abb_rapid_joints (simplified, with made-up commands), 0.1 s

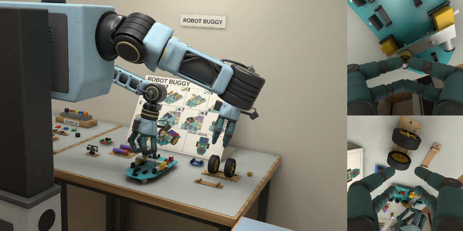R joints 37 62 -43 93 -98 88 1, 450 -334 131, -8 23 -97, -94 -34 0, 30, tips 19 -23 130, 19 23 131, -19 23 131, -19 -23 131. L joints 71 -11 -107 68 -93 81 -42, 333 -94 58, -20 13 -97, -55 -83 0, 5, tips 19 11 109, 19 -11 109, -19 -4 106, -19 5 106. Torso joints 781. Base. Camera -739 -737 534, 87 42 -25, 45 -89 4
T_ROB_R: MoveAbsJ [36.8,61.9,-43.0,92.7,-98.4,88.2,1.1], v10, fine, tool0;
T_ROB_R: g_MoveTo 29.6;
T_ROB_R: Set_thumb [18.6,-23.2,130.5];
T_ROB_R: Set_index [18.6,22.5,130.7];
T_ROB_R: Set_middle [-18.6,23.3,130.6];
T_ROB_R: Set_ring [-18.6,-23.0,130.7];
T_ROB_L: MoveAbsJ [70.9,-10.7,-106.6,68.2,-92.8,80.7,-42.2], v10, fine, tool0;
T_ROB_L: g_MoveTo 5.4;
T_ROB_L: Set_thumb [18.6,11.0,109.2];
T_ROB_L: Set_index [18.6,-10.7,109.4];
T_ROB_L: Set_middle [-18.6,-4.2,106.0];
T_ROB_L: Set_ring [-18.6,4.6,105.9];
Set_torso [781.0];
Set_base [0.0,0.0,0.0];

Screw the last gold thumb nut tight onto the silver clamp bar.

T_ROB_R: MoveAbsJ [36.8,61.9,-43.0,92.5,-98.3,88.2,1.0], v10, fine, tool0;
T_ROB_R: g_MoveTo 29.7;
T_ROB_R: Set_thumb [18.6,-22.7,130.5];
T_ROB_R: Set_index [18.6,23.2,130.6];
T_ROB_R: Set_ring [-18.6,-22.7,130.6];
T_ROB_L: MoveAbsJ [72.0,-13.8,-109.7,66.7,-94.6,82.6,-64.9], v150, fine, tool0;
T_ROB_L: g_MoveTo 0.0;
T_ROB_L: Set_thumb [18.6,-8.8,89.5];
T_ROB_L: Set_index [18.6,14.4,79.6];
T_ROB_L: Set_middle [-18.6,15.4,82.8];
T_ROB_L: Set_ring [-18.6,-15.4,83.8];
Set_base [-0.3,-0.1,0.0];
